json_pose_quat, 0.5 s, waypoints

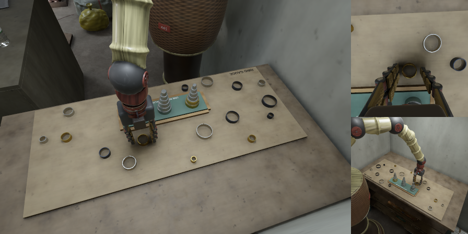R 659 201 43, 0 0 -100, 73 -68 0, 55. Camera 887 446 635, -50 -27 -83, -51 86 3
{"arm": {"position": [0.659, 0.201, 0.043], "rotation": [0.001, 0.916, 0.400, 0.001], "gripper": 0.055}}

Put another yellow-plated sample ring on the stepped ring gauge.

{"arm": {"position": [0.660, 0.201, 0.035], "rotation": [0.001, 0.916, 0.400, 0.003], "gripper": 0.029}}
